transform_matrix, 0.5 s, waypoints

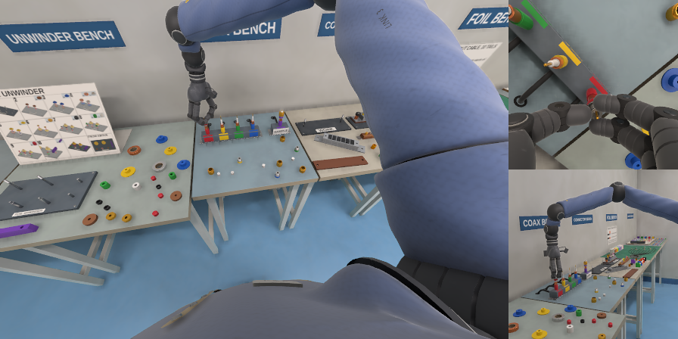R 840 85 107, -7 6 -100, -71 69 9, 0, tips 0 -14 158, 15 9 160, -15 6 159. Base. Camera 133 -17 568, 63 -12 -77, -18 -98 0
matrix: -0.697 -0.714 -0.068 0.840 -0.717 0.694 0.065 0.085 0.001 0.094 -0.996 0.107; gripper: 0.000; thumb: 0.000 -0.014 0.158; index: 0.015 0.009 0.160; middle: -0.015 0.006 0.159
base: 0.000 0.000 0.000

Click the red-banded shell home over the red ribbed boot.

matrix: -0.697 -0.714 -0.064 0.840 -0.717 0.694 0.065 0.085 -0.002 0.091 -0.996 0.092; thumb: 0.000 -0.011 0.157; index: 0.015 0.006 0.159; middle: -0.015 0.004 0.159
